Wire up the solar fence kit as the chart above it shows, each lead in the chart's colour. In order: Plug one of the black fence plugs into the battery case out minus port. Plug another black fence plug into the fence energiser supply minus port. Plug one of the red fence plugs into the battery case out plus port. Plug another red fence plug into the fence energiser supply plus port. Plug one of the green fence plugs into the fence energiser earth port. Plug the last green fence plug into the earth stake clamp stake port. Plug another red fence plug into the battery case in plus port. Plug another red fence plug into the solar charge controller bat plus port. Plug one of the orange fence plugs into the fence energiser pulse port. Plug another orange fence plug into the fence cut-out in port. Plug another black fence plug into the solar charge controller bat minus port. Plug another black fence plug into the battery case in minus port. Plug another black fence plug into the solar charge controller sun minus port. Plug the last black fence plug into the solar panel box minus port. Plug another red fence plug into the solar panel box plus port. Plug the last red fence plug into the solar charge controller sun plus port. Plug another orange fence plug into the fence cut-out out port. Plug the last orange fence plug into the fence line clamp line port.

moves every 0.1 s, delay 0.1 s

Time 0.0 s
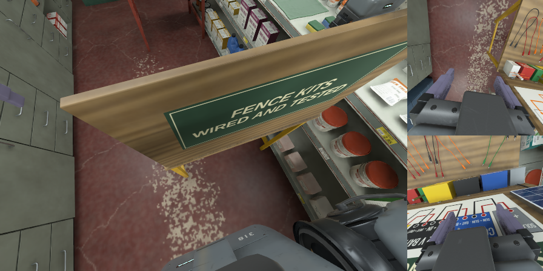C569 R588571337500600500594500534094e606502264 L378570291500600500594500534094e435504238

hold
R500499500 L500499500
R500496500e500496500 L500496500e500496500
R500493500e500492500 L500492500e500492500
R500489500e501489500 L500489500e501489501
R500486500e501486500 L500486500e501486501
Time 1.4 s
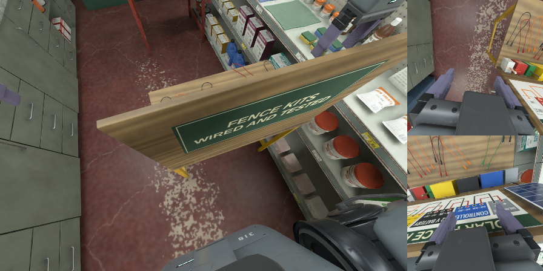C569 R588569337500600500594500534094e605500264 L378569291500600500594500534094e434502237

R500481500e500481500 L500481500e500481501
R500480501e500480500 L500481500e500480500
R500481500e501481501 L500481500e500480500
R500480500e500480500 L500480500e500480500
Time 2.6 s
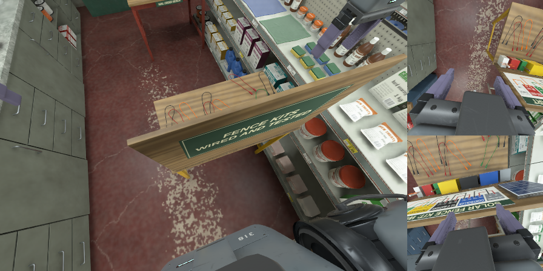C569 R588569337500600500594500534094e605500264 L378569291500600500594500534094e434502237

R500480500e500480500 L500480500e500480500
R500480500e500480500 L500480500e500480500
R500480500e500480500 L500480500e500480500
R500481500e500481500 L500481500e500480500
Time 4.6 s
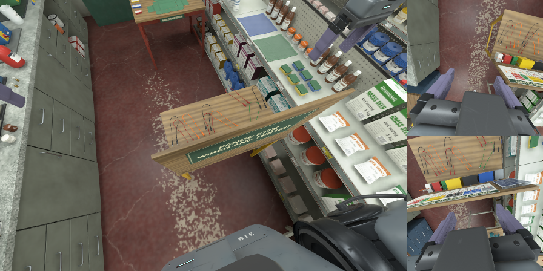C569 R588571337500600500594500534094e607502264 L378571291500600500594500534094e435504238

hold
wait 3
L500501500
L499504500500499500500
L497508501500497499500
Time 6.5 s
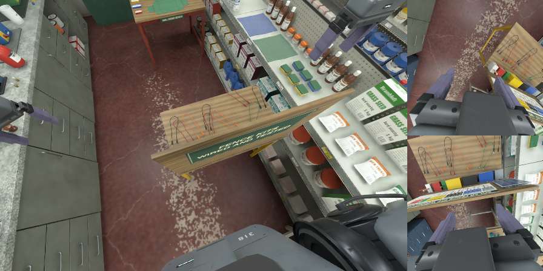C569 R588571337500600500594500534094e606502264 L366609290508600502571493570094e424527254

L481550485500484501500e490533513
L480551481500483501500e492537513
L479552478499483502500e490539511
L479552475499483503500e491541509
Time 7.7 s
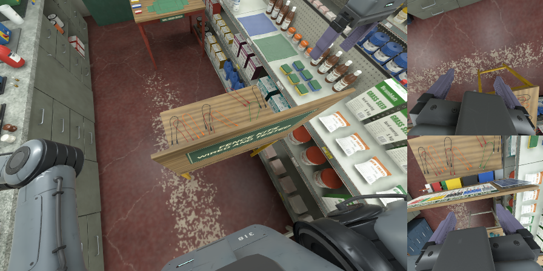C569 R588571337500600500594500534094e606502264 L337674248489599498505503600094e413587258

L479528451500491509500e500550483
L481523452500492508500e501548479
L483520454500493508500e502547476
L486517455500495507500e504546473
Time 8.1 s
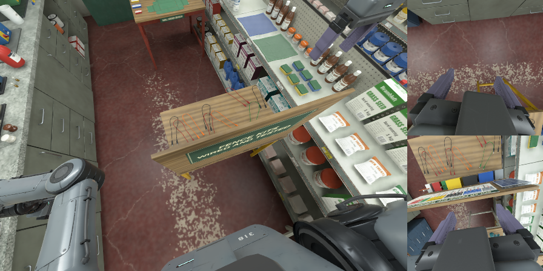C569 R588571337500600500594500534094e606502264 L328686227477597496491502600094e413608249

L488514457501497506500e505544469
L490511460501498506500e506541467
L494510463501499504500e507538465
L497509466501501503500e507536462
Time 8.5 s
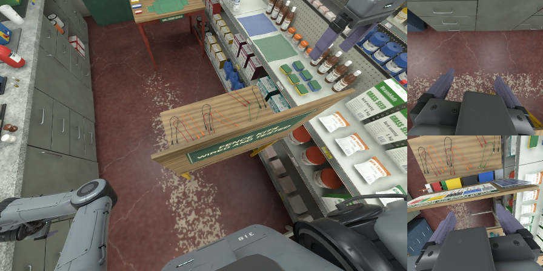C569 R588571337500600500594500534094e606502264 L323692206469595495486500599094e415627234

L497507468500504502500e508532460
L499507471498507500500e507528459
L500506474497509499500e507524458
L501507476494513497500e506521457
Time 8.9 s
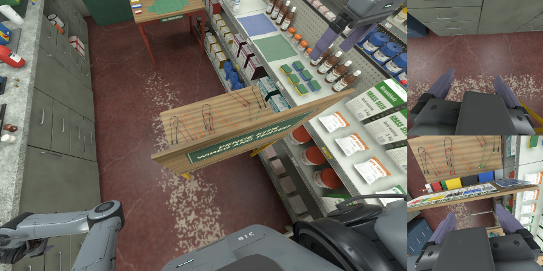C569 R588571337500600500594500534094e606502264 L322695194468595496494502600094e418640215

L502510475490517495500e504517457
L501512474487521494500e502513457
L502513473484521493500e501509457
L503511471484517493500e500506458
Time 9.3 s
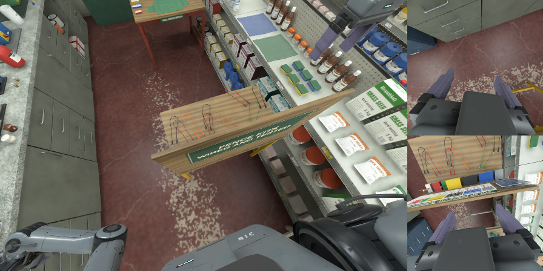C569 R588571337500600500594500534094e606502264 L323700183474596488522518596094e419646196

L505506471487510494500e500503460
L507501473490503495500e500501461
L509497476492498496500e499498463
L510496478494495497500e499497466
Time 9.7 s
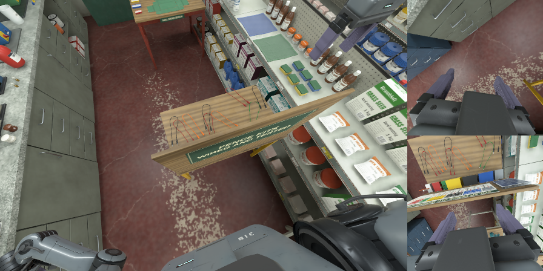C569 R588571337500600500594500534094e606502264 L325702171480594472536533587094e419646178

L511495481495493498500e499496468
L512496483495493498500e499494470
L513497484495493498500e499493473
L514498485495493498500e499493476
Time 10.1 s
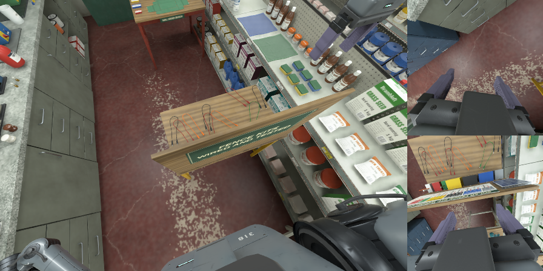C569 R588571337500600500594500533094e606502264 L331700162487592462528540587094e419644165

L513498486495494498500e499493478
L512499488495495498500e499493481
L511500489495496498500
L511500490496496498500
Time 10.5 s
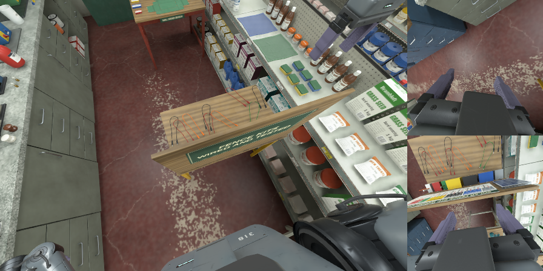C569 R588571337500600500594500534094e606502264 L336699156493589454522546586094e418641156

L510499491497496499500
L507499493497497499500
L506500495498498499500
L504500496499499499500
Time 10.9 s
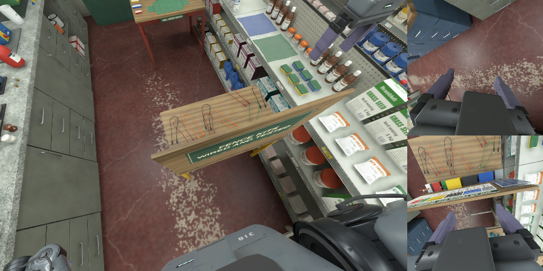C569 R588571337500600500594500534094e606502264 L341699152497586449518550584094e418638151

L503500498499499499500
hold
hold
hold
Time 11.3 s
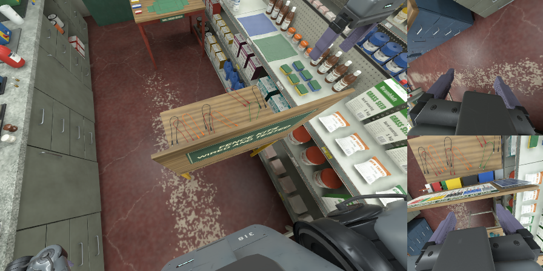C569 R588571337500600500594500534094e606502264 L341699152498586448518551584094e417638151

B501501498
B503502493
B505504487
B508506480
L499500500 B511508473
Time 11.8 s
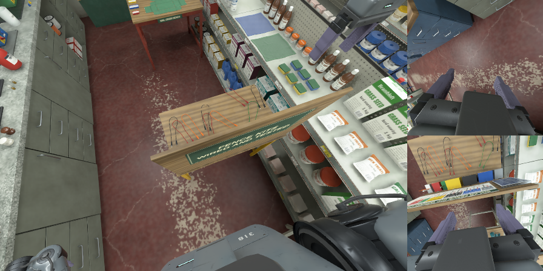C569 R588571337500600500594500534094e606502263 L341699152498586448518551584094e416638152

B513510467
B515511461
B518513455
B520515450
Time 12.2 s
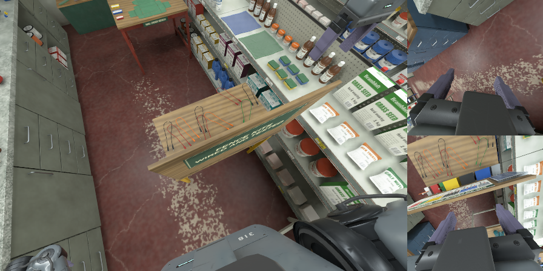C569 R588571337500600500594500534094e606502264 L341699152498586448518551584094e417638151

B522516445
B524517440
B527518435
B528519431
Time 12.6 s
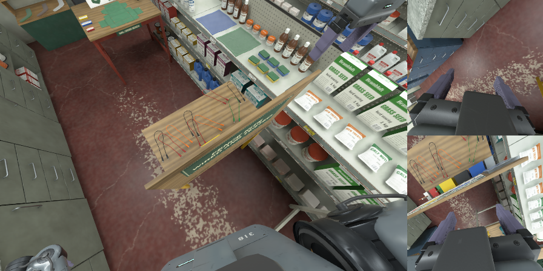C569 R588571337500600500594500534094e607502264 L341699152498586448518551584094e417638151

B529520428
B530521425
B532522423
B533522421
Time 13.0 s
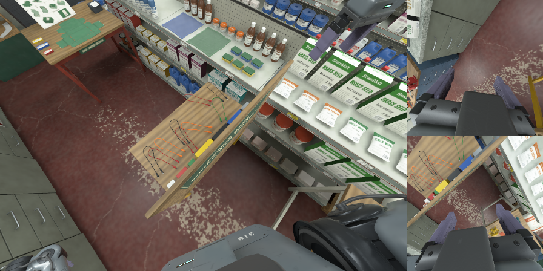C569 R588571337500600500594500534094e607502262 L341699152498586448518551584094e414638155

B533522420
B533522419
B533523418
B534523417
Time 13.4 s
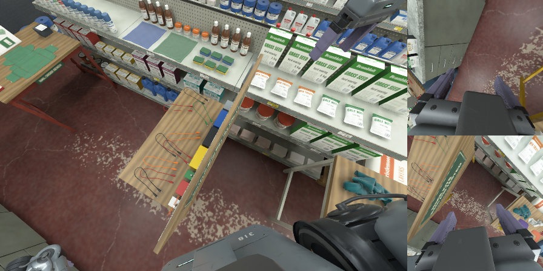C569 R588571337500600500594500534094e607502264 L341699152498586448518551584094e417638151

B533522418
B533522420
B532522422
B531521425
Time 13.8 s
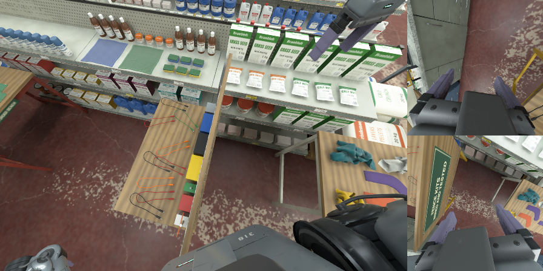C569 R588571337500600500594500534094e607502262 L341699152498586448518551584094e414638155

B530520427
B528519430
B526519434
B525518439
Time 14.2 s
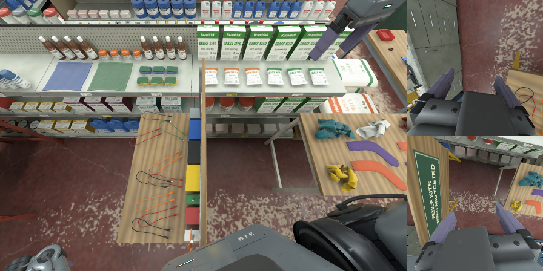C569 R588571337500600500594500534094e607502264 L341699152498586448518551584094e417638151

B523516443
B521514448
B519513454
B516512460
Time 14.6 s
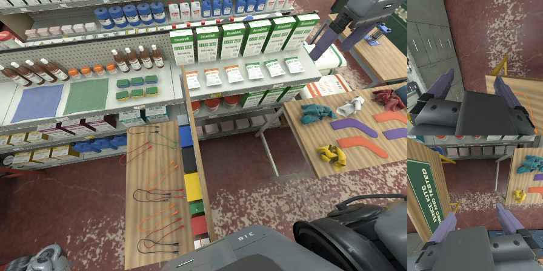C569 R588571337500600500594500534094e607502263 L341699152498586448518551584094e416638153

B513511465
B511509471
B509507477
B506504484
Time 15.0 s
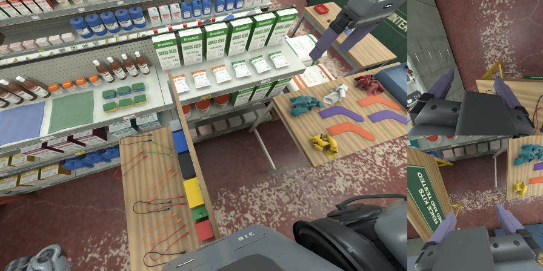C569 R588571337500600500594500534094e607502263 L341699152498586448518551584094e417638152

B504502491
B501501496
B499502496
B499505490
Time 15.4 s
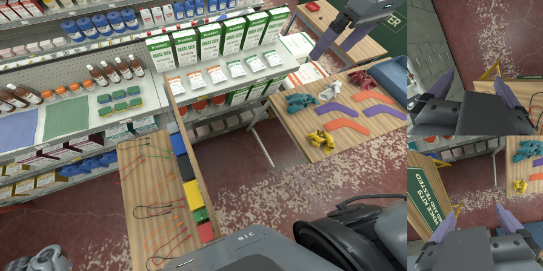C569 R588571337500600500594500534094e606502264 L341699152498586448518551584094e417638151

B499509482
B498512475
B497515469
B497517463
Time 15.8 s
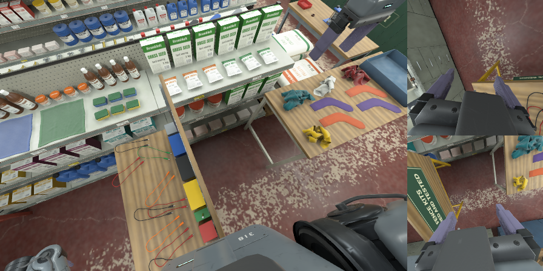C569 R588571337500600500594500534094e606502262 L341699152498586448518551584094e416638152

B497520457
B497523451
B496525446
B496527441
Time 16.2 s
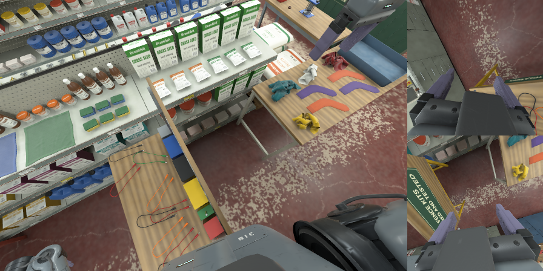C569 R588571337500600500594500534094e607502261 L341699152498586448518551584094e415638152

B496530437
B496532433
B496533429
B495534425
